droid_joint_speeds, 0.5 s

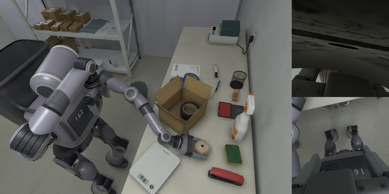R joints 139 12 -88 92 -41 98 -94, 279 -10 332, 0 0 -100, 0 -100 0, 94. L joints 80 -11 -118 31 25 -44 -79, 745 41 31, 93 11 -34, -12 99 0, 74. Torso joints 341. Camera 691 -423 915, -29 62 -73, 94 31 -11

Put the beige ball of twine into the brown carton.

[0.00, 0.00, 0.00, 0.00, 0.00, 0.00, 0.00, 0.00, 0.15, 0.10, 0.07, 0.34, 0.08, -0.21, -0.03, 0.29, 0.000]
